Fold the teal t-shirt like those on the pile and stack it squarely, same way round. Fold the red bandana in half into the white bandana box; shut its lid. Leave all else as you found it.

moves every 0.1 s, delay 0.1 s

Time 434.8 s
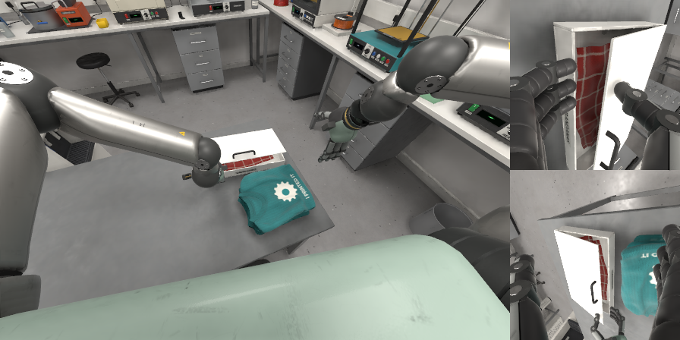C555 R555598350489587549520550416126t500424645i523574647m500574647r477574647e630527287 L459640347486580559482440578040t500530645i523473646m500472646r477472646e410535303 E490555

L500509497488500497500
L500510498490500497500
L499509498493500498500
L499508499495500498500
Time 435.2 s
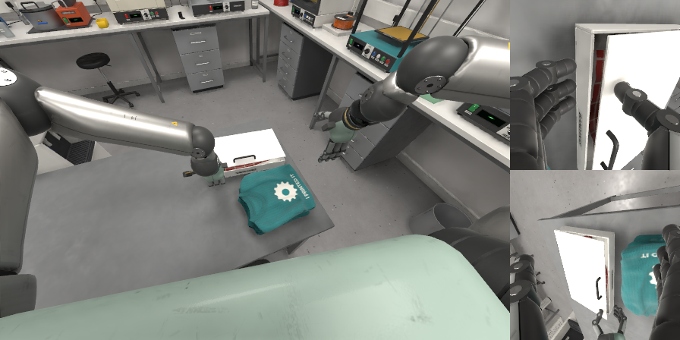C555 R555598350489587549520550416126t500424645i523574647m500574647r477574647e630527287 L459644345490589545480454587040t500530645i523473646m500472646r477472646e407537302 E490555

L499507499497500499500
L499506499498500499500
L499505499
L499503499
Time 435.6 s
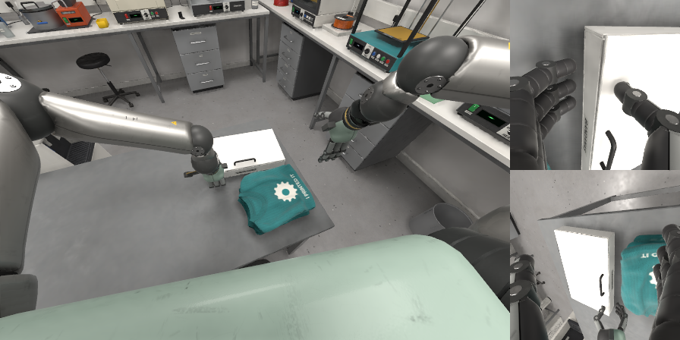C555 R555598350489587549520550416126t500424645i523574647m500574647r477574647e630528287 L459648345491591541479459589040t500530645i523473646m500472646r477472646e407539302 E490555

hold
hold
L499492499499500500500t500503500i500496500m500496500r500496500
L499482499498500500500t500508500i500492500m500493500r500493500
